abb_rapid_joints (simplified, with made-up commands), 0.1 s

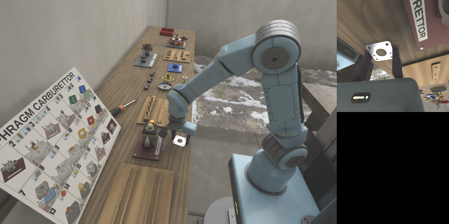R joints -20 24 -33 124 10 43 66, 453 -48 12, 0 -1 -100, 96 -26 0, 50. Torso joints 432. Camera 450 539 579, 5 -80 -60, -99 -13 8
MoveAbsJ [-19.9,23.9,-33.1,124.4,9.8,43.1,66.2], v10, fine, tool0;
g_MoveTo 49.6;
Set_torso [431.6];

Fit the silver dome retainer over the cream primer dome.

MoveAbsJ [-21.0,22.5,-34.2,124.0,8.0,44.6,67.1], v60, fine, tool0;
g_MoveTo 46.7;
